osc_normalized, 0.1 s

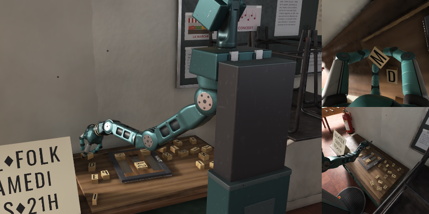R 729 281 74, 44 25 -86, -75 -43 -50, 41, tips 0 -25 151, 27 15 153, -26 15 152. Base. Camera -847 669 765, 86 -43 -28, -45 -89 1

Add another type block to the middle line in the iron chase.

[-0.085, 0.004, 0.007, 0.001, 0.011, 0.085, 0.65, 0.000, 0.000, 0.000, 0.000, 0.000, 0.000, 0.000, 0.000, 0.000, 0.000, 0.000, 0.000]
